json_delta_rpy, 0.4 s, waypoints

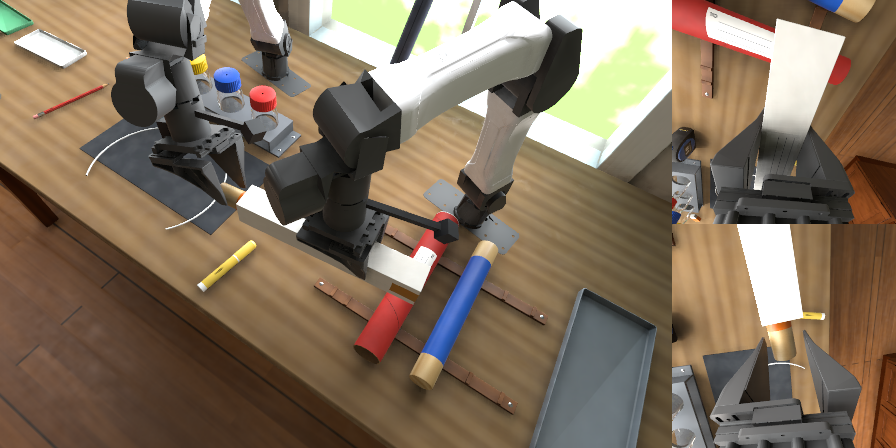R 428 29 143, 12 37 -92, 93 29 23, 48. L 359 259 128, -1 7 -100, 95 30 1, 44. Camera 620 388 646, -44 -34 -83, -69 71 8

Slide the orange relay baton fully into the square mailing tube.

{"right": {"position": {"x": 1.6, "y": 2.2, "z": 1.0}, "rotation": {"roll": 0.4, "pitch": -0.3, "yaw": -0.4}}, "left": {"position": {"x": 0.0, "y": 0.1, "z": 0.0}, "rotation": {"roll": -0.1, "pitch": 0.0, "yaw": 0.0}, "grip": 0.53}}
